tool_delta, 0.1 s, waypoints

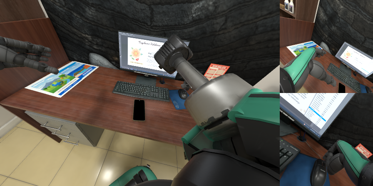R 379 444 554, 3 91 42, 9 -42 90, 0, tips 21 44 80, 17 47 124, 6 44 74, -10 40 66, -22 39 59. L -244 137 251, 65 50 57, 63 7 -77, 96, tips 15 12 123, 21 -106 124, 4 -106 125, -13 -107 122, -28 -104 102. Camera 526, 6 70 71, 100 -8 0

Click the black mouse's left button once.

R499500502500499500500t501500501i500500500m500500501r500500500l500500500 L500501499500500500500
